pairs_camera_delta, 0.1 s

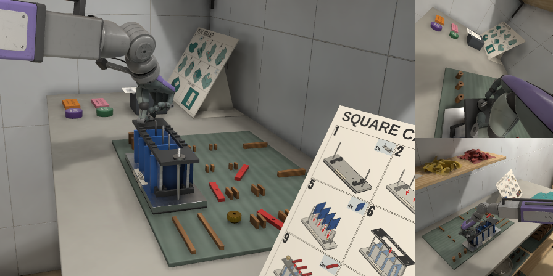R -138 -40 1108, -5 95 32, 31 -29 91, 16, tips 17 23 104, 17 72 105, 6 35 85, -9 31 77, -18 31 67. Base. Camera 1229, 4 -95 -32

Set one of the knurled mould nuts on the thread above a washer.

position x=+0 y=-8 z=-3 grip=-1 thumb thumb_x=+1 thumb_y=+0 thumb_z=+0 index index_x=-1 index_y=+0 index_z=+0 middle middle_x=+0 middle_y=+1 middle_z=+2 ring ring_x=+1 ring_y=+0 ring_z=+1 little little_x=+0 little_y=+1 little_z=+2 | base forward=+0 left=+0 turn_left=+0.0
